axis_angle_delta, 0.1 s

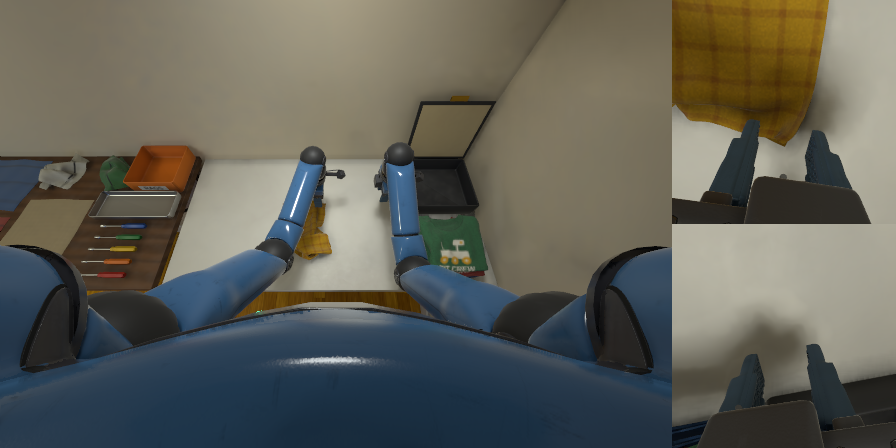R 570 -171 112, 14 0 -99, 99 9 14, 38. L 582 69 55, 0 -1 -100, 100 -1 0, 41. Base. Head 0 63. Camera 94 0 796, 45 0 -89, 0 -100 0

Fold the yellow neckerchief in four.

right position: 0.0 0.0 0.0
left position: 0.1 -0.1 -1.2; rotation: -0.12 0.99 0.01 0.3; gripper: 3.8
base: 0.0 0.0 0.0
